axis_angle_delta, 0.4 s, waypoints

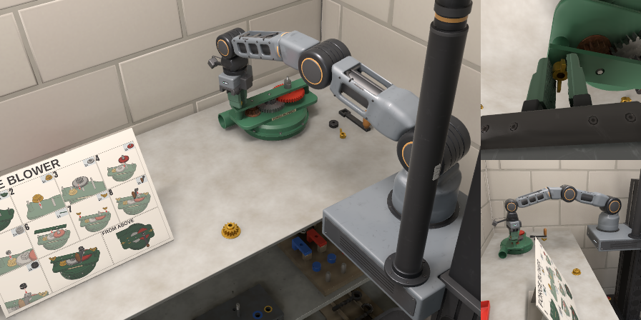R 684 118 133, -1 0 -100, 38 -92 0, 17. Base. Camera -553 786 1015, 69 -37 -62, -52 -85 -7

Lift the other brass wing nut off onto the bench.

position: 0.0 0.0 0.0; rotation: 0.00 0.00 1.00 6.8; gripper: 0.0
base: 0.0 0.0 0.0
